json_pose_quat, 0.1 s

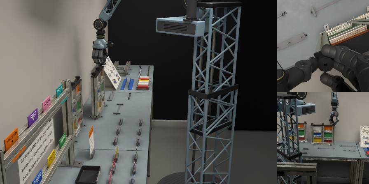R 756 192 1105, -1 -1 -100, -29 96 0, 23, tips 0 -20 174, 30 6 172, 0 27 179, -30 6 172. Base. Camera -1247 1716 1621, 70 -66 -28, -69 -73 1
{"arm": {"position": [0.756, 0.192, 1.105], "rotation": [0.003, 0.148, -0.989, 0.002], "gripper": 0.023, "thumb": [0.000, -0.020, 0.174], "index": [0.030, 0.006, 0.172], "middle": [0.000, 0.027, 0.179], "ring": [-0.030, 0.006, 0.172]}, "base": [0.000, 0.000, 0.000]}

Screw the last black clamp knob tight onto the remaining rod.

{"arm": {"position": [0.754, 0.195, 1.106], "rotation": [0.001, -0.083, -0.997, 0.005], "gripper": 0.009, "thumb": [0.000, 0.005, 0.162], "index": [0.030, 0.005, 0.172], "middle": [0.000, 0.001, 0.171]}}
